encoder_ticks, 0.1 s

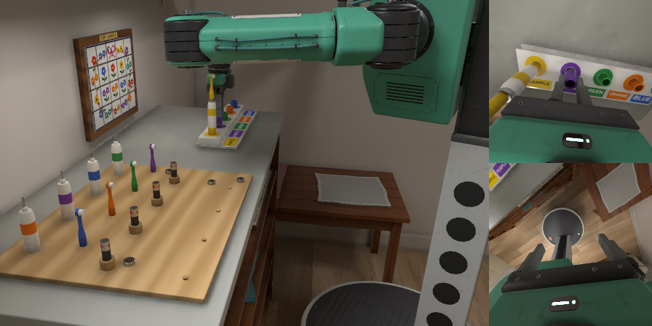R joints 117 45 -74 138 -51 98 -82, 302 -158 336, 0 0 -100, 0 -100 0, 110. L joints 87 31 -95 98 86 -84 89, 586 111 76, 0 1 -100, 38 -93 -1, 23. Torso joints 645. Base. Camera -154 1152 426, 49 -79 -38, -85 -53 2
3377,2564,1202,3614,1463,3162,1111,110,3040,2405,969,3167,3030,1087,3065,23,645,0,0,2048

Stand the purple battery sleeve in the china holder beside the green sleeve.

3377,2564,1202,3614,1463,3162,1111,110,3035,2405,967,3166,3026,1091,3064,17,645,0,0,2048
